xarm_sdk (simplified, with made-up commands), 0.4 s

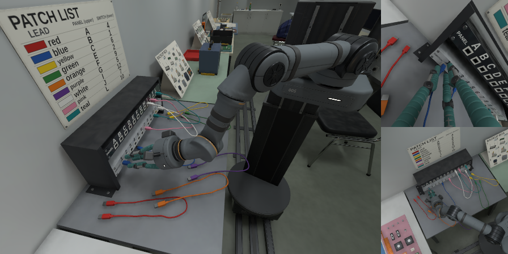R 615 -439 100, 28 -85 -45, 14 -43 89, 23. Base. Camera 843 -49 576, -66 -41 -63, -52 86 -1
arm.set_servo_cartesian([614.8, -439.0, 99.7, 116.8, 0.2, 18.0])
arm.set_gripper_position(155)
base.move(0.0, 0.0, 0.0)

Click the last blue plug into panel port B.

arm.set_servo_cartesian([581.1, -362.9, 131.6, 116.7, 0.0, 17.3])
